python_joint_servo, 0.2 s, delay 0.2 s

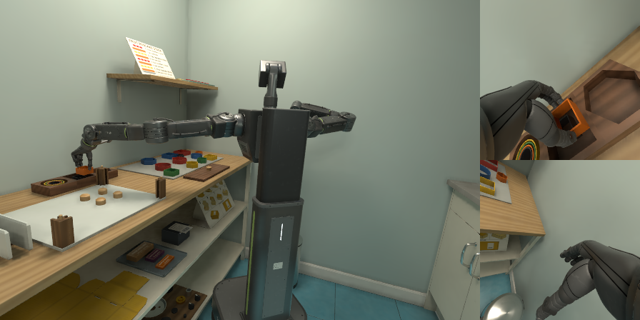R joints 142 84 -122 138 79 -78 54, 405 -286 226, 0 0 -100, 100 0 0, 81, tips 13 -10 103, 18 89 104, 3 90 105, -11 90 102, -24 88 86. L joints 113 106 -113 53 88 -48 -3, 253 826 75, 1 0 -100, -64 -77 -1, 45, tips 12 -9 104, 20 -67 105, 6 -67 105, -8 -35 47, -18 -36 42. Torso joints 729. Base. Camera -1062 544 406, 92 -34 -22, -33 -94 6
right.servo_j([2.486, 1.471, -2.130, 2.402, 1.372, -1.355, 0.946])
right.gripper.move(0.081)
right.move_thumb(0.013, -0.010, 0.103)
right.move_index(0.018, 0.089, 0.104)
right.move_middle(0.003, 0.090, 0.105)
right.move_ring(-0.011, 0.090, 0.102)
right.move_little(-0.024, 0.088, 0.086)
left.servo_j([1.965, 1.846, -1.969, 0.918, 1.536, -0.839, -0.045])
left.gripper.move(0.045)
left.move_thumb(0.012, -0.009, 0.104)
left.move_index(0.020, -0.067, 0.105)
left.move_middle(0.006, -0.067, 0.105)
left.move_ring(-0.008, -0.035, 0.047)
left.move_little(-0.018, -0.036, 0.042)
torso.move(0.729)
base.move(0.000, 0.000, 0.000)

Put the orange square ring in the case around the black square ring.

right.servo_j([2.486, 1.469, -2.130, 2.401, 1.372, -1.356, 0.946])
left.servo_j([2.014, 1.796, -2.043, 0.748, 1.659, -0.822, -0.203])
left.gripper.move(0.030)
left.move_thumb(0.014, -0.023, 0.103)
left.move_index(0.019, -0.060, 0.104)
left.move_middle(0.006, -0.060, 0.103)
left.move_ring(-0.008, -0.035, 0.048)
